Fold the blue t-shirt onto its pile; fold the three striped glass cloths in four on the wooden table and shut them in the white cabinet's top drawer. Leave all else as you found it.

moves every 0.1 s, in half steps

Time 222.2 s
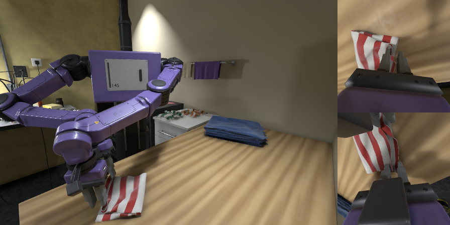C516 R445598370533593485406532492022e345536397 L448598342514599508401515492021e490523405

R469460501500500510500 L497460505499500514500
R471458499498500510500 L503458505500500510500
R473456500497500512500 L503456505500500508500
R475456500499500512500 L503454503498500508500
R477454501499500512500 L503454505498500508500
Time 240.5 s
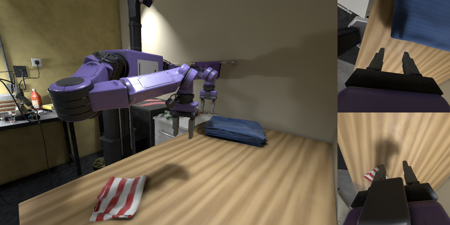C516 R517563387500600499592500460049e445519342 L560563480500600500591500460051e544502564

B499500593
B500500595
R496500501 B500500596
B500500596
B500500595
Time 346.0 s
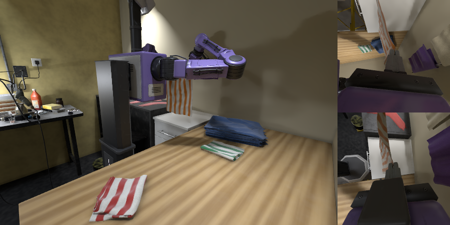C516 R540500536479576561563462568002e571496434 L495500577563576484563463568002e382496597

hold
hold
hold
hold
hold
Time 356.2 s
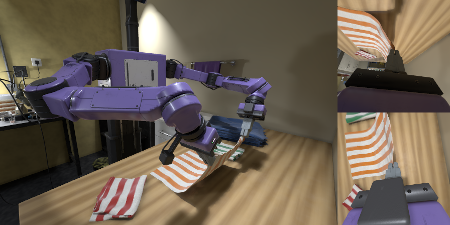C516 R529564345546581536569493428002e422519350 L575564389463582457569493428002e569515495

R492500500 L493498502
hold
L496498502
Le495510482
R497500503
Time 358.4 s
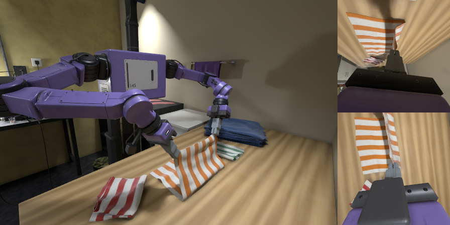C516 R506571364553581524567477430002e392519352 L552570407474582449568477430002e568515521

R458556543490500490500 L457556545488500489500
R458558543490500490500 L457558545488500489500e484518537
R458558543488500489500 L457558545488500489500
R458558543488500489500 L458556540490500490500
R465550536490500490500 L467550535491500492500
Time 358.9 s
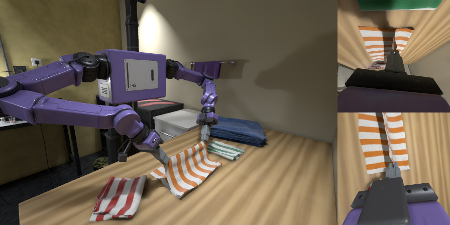C516 R497584373559579517565465432002e383520355 L542583417481579442565466432002e565517530

R474540527493500493500e486516512 L472540526493500493500
R485524516e496516507 L483526517
hold
hold
R499502501 L499502501
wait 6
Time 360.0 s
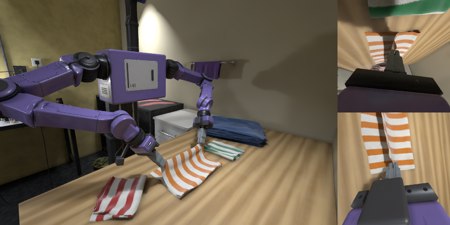C516 R495588376561578515564463433002e380522357 L540587420483578440564463433002e564518533

R493508507499502499500 L494508506499500499500
R485516513496502499500 L492514509498502496500
R476526522493504499500 L485524516497502494500
R471532527491506497500 L479532522497502492500
R468538533490508496500 L474538525496502490500
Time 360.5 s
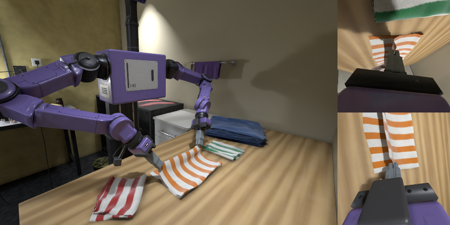C516 R491592379562578511562460433002e378522358 L538591422485578439562459433002e563519534

R468540533489508495500 L472540526494502489500
R470540535490504493500 L472542529493502490500
R471540533491502495500 L474542530494502492500
R475534529494500494500 L477536527494500494500
R481528523494500494500 L479528522496500496500
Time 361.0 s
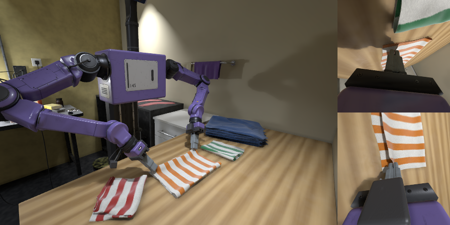C516 R486599385565576505559453434002e374525362 L533599427488576436559453434002e560522537

R488516513 L486516514
hold
L497502503499500499500
hold
hold
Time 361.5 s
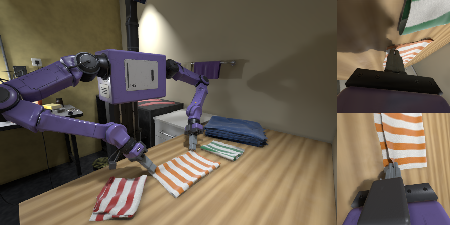C516 R485601386566575504558451435002e373526363 L532601428489575435558452435002e560523538

L497502503
hold
hold
hold
R499504501
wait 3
R494502506500502500520 L496502502500502500520
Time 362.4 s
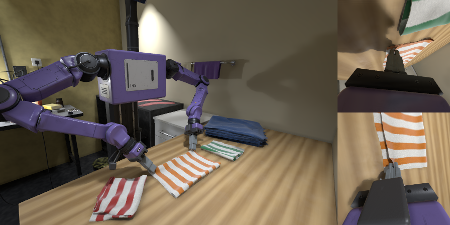C516 R485601386566575504558451435002e373526363 L532601428489575435558452435002e560523538

R490502510500504500500 L496502502500504500500
hold
R492502506 L497500503
R489496503 L499494510
R482488502500500503500 L500486520501498499500
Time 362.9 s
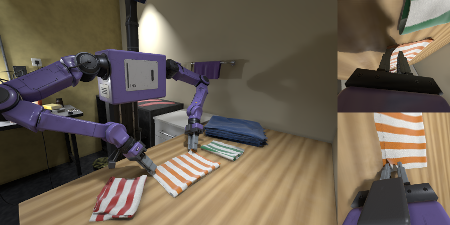C516 R484601387567575503557451434022e373526363 L532600429488575435557452434022e560522538

R469472503500502508500 L502472530507496498500
R460456504499506516500 L504458537514496497500
R459444499499510524500 L505444538525494497500
R463438498501512531500 L505438535531492497500
R476446496501510531500 L505444527531490497500
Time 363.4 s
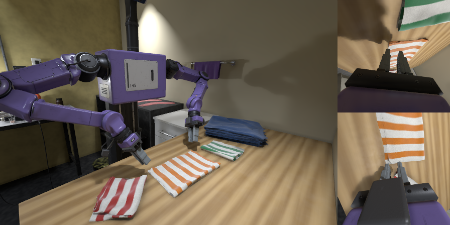C516 R477592387557582499559458431022e369518362 L533591435492582444559459431022e560514542

R486466497 L503456517525492497500
R494486500500502511500 L502474510
hold
hold
hold
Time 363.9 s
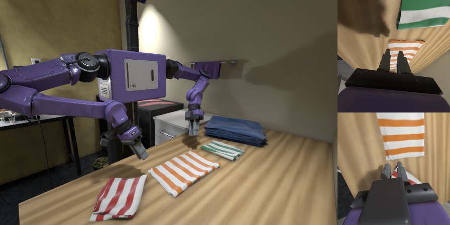C516 R475587387549587499561465429022e371517361 L534585437495588453561466429022e561512541

hold
hold
hold
L497502500
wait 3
L499502501 B500500499
B500500489
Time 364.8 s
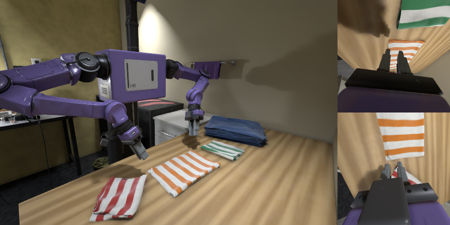C516 R475587386549587499561465429022e371517361 L534585437495588453561466429022e561513541

B500500472
R497502500 B500500454
L496502499 B500500449
B500500456
B500500475
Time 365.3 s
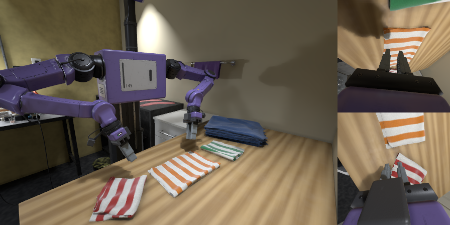C516 R463587383548587492551465422022e356517371 L528585425489588454551466421022e569513524

L502502504
hold
hold
hold
hold
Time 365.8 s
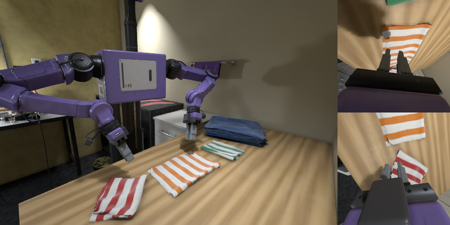C516 R462587383548587492550465421022e355517373 L527585424488588454550466421022e569513523

R505498503502506501522 L506500492502506497522
R514496505504514505500 L516498484506514495500
R529490508507526507500 L532496469511524491500
R538490512509536511500 L541494460514534488500
R547490516511540513500 L547494455515538486500
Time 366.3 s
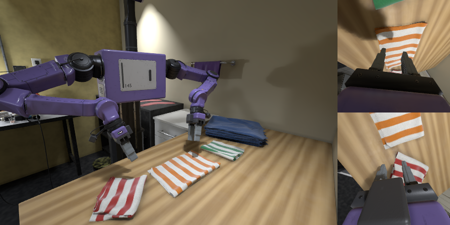C516 R466586383544589489541469414044e360522370 L532584420487591460539468414044e571514518

R549490520511542513500 L547494455516540484500
R554492524511542513500e607570478 L545496458518540486500
R556492528511542513500e612566484 L542496461518540486500
R560494530511542513500e620560490 L538498463518540486500
R560494533511542513500e623548492 L537498465516540484500e503516426
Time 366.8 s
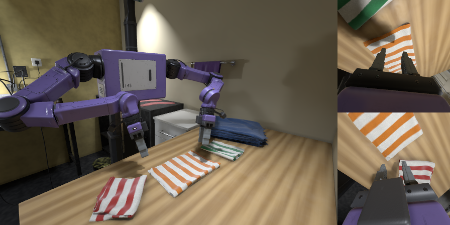C516 R477584388531594485515480403044e382536366 L541583410487596476508477403044e573516504

R562496537511542513500e626538496 L533498467516540484500
R564496538511542513500e625528501 L530498472516538484500
R567498540511542513500e623518507 L527498475516538484500
R566500542512542514500e620508511 L525500479516538484500
R567500543512542514500e616502516 L523500482516540484500
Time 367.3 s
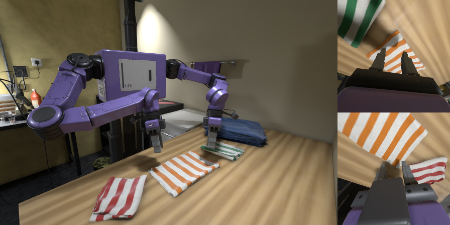C516 R490583395519597485489487401044e408542366 L547583404493599489481488403044e573517491

R568500546512542511500e613496521 L518502486516540484500
R571502548509544509500e606496527 L514502490513540489500
R573504552505544503500e600494535 L512506494508538496500
R578508556503544500500e597496542 L511510495503538502500
R582514561501544498500e595498553 L511516495500538507500
